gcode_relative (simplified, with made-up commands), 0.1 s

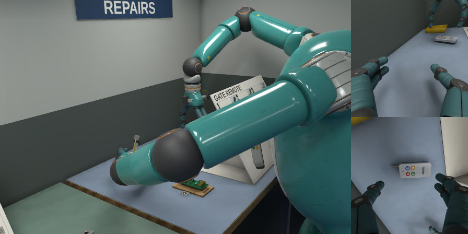R 447 -214 88, 0 0 -100, -86 51 0, 108, tips 0 -64 146, 12 62 146, -12 62 146. L 551 47 63, 28 -93 -26, -95 -22 -22, 90, tips 0 54 145, 12 -53 147, -12 -53 147. Base. Camera 91 934 486, 33 -90 -28, -94 -34 -3

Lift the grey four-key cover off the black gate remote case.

T1 G91 G1 X-5.0 Y0.0 Z-9.7 A0.0 B0.0 C0.0 S108.8
T2 G91 G1 X0.0 Y0.0 Z0.0 A0.0 B0.0 C0.0 S89.9
